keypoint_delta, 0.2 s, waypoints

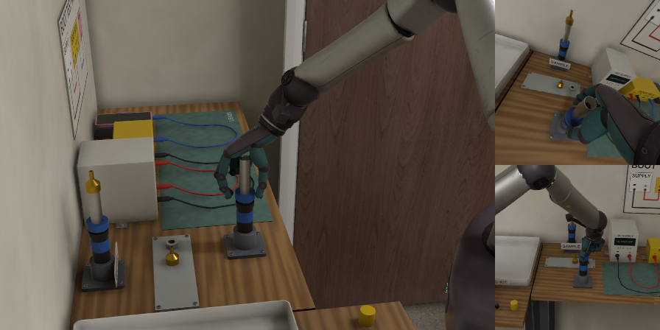R -2 645 1075, 3 97 -26, -99 7 14, 45, tips 15 17 125, 24 77 125, 6 77 126, -10 40 66, -22 39 60. Camera 779, 0 48 88, 100 -1 0

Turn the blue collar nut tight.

R483502491533499553537500473t500499500i500500500m500500500r500500500l500500500
